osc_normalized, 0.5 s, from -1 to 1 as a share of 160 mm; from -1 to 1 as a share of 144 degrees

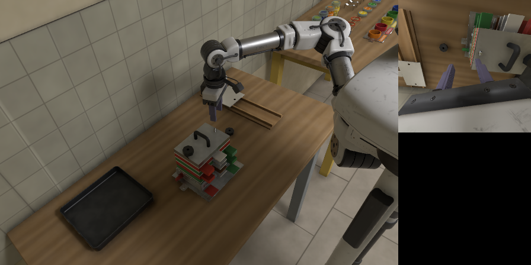R 663 111 187, 0 0 -100, -52 85 0, 48. Base. Camera 53 582 856, 60 -39 -70, -60 -80 -7

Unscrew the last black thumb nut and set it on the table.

[-0.171, 0.496, 0.107, -0.001, -0.001, -0.293, 0.12, 0.000, 0.000, 0.000]
